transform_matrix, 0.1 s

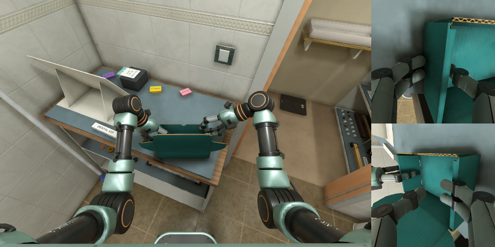R 522 -80 105, 1 75 -66, 1 -66 -75, 20, tips 0 -19 145, 12 18 147, -12 18 147. L 508 112 41, 0 -35 -94, 0 -94 35, 29, tips 0 27 146, 12 -19 147, -12 -20 146. Base. Head 0 52. Camera 120 1 657, 62 0 -79, 0 -100 0
right matrix: 1.000 0.010 0.012 0.522 -0.002 -0.662 0.750 -0.080 0.016 -0.750 -0.661 0.105; gripper: 0.020; thumb: 0.000 -0.019 0.145; index: 0.012 0.018 0.147; middle: -0.012 0.018 0.147
left matrix: 1.000 -0.004 -0.005 0.508 -0.006 -0.937 -0.348 0.112 -0.003 0.348 -0.937 0.041; gripper: 0.029; thumb: 0.000 0.027 0.146; index: 0.012 -0.019 0.147; middle: -0.012 -0.020 0.146
base: 0.000 0.000 0.000
head: -0.002 0.908

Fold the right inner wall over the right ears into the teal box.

right matrix: 1.000 -0.006 0.001 0.521 -0.004 -0.656 0.755 -0.081 -0.004 -0.755 -0.656 0.085; gripper: 0.051; thumb: 0.000 -0.020 0.146; index: 0.012 0.049 0.151; middle: -0.012 0.050 0.150
left matrix: 1.000 -0.005 -0.008 0.510 -0.007 -0.940 -0.341 0.112 -0.006 0.341 -0.940 0.037; gripper: 0.024; thumb: 0.000 0.025 0.145; index: 0.012 -0.014 0.147; middle: -0.012 -0.015 0.146
